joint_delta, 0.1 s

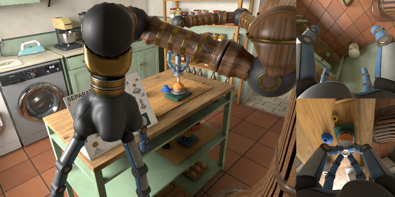R joints 71 95 -87 119 96 -90 -55, 575 -371 1020, 0 0 -100, -23 97 0, 24, tips 0 -21 178, 22 0 179, 0 22 178, -23 0 178. L joints -5 106 74 122 -104 -95 -48, 374 637 1156, 13 7 -99, -30 -95 -10, 195, tips 0 110 179, 110 0 179, 0 -110 179, -110 0 179. Torso joints 279. Base. Camera 118 910 1491, 42 -79 -44, -89 -45 -6

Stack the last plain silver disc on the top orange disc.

R500498501499501500499485t500506497i490499495m500491495r510500495 B500500500
